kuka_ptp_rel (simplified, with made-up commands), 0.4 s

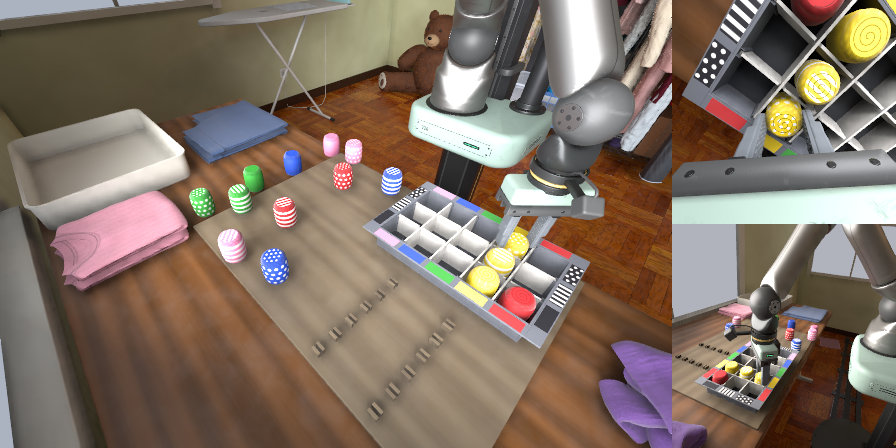R joints -22 38 28 110 -28 39 22, 388 336 70, 0 0 -100, 71 -71 0, 41. Torso joints 503. Camera 862 387 450, -49 -53 -69, -73 69 -1

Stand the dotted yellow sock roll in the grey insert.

PTP_REL {A1 -0.07, A2 0.08, A3 -0.11, A4 0.08, A5 -0.09, A6 -0.30, A7 0.12}
GRIP(54.9)
